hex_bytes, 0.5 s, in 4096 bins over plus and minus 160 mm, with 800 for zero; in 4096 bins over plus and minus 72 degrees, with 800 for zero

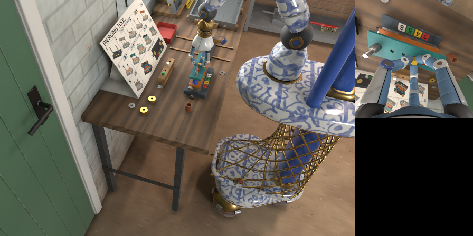R 143 856 1077, -1 100 -1, -45 -2 -90, 10, tips 0 -11 146, 12 7 146, -12 7 146. Base. Camera 1745, 4 75 66, 100 -5 0

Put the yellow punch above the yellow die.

8007FC85C800800800E0C80077D82588A85283478284A82D800800800
